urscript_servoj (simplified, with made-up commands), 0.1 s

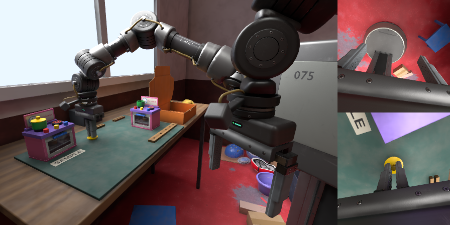R joints -50 135 9 80 -43 35 -95, 516 -590 838, 0 0 -100, 57 -82 0, 10. L joints 131 -8 -102 122 -53 26 -136, 315 -39 931, 0 0 -100, 0 -100 0, 110. Torso joints 596. Camera 537 125 1122, -44 -85 -28, -89 46 2
right: servoj([-0.8713, 2.3555, 0.1489, 1.3982, -0.7582, 0.6026, -1.6548])
right: rq_move(231)
left: servoj([2.2907, -0.1318, -1.7732, 2.1218, -0.9237, 0.4485, -2.3815])
left: rq_move(0)
set_torso([0.596])

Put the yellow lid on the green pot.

right: servoj([-0.7484, 2.3249, 0.0870, 1.4694, -0.8010, 0.5985, -1.6894])
right: rq_move(237)
left: servoj([2.2920, -0.1331, -1.7714, 2.1232, -0.9238, 0.4482, -2.3784])
